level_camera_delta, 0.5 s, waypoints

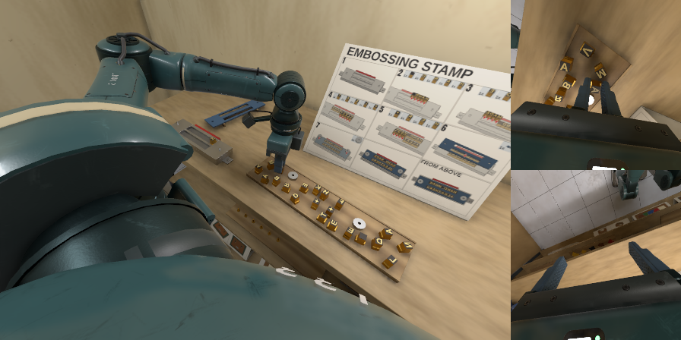R 438 181 -236, 0 100 0, -65 0 76, 110. L 66 406 399, 0 100 0, 38 0 93, 19. Base. Head 49 47. Camera 438, 0 73 68, 100 0 0

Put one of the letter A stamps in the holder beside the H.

L500497500500500500481 B500500500
